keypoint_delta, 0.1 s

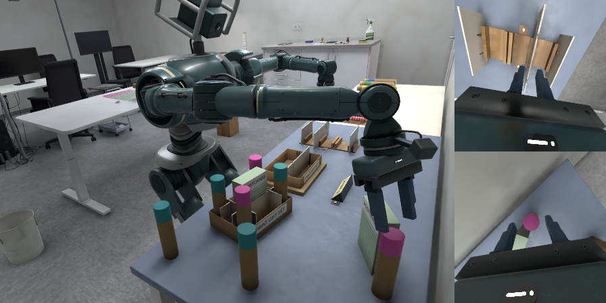R 273 340 416, 15 94 -30, -91 0 -42, 59. L 388 409 1196, 0 100 0, -81 0 59, 24. Base. Camera 527, -3 41 91, 100 8 0

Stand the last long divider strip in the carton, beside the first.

L500506500500500500500500500 B500500500
